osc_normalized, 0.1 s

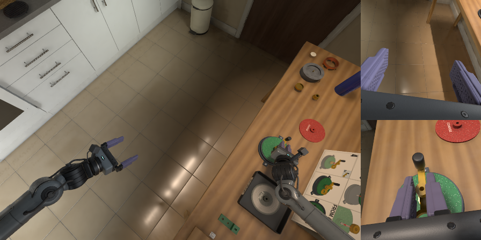R 342 -525 114, 59 -56 -58, -69 -73 0, 19. L 395 192 219, 47 -73 -50, -83 -56 4, 94. Camera 216 -7 930, 37 -5 -93, -12 -99 0

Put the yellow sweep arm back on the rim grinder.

[-0.005, 0.001, -0.006, 0.000, 0.000, 0.000, 1.00, 0.000, 0.000, 0.000, 0.000, 0.000, 0.000, -1.00]
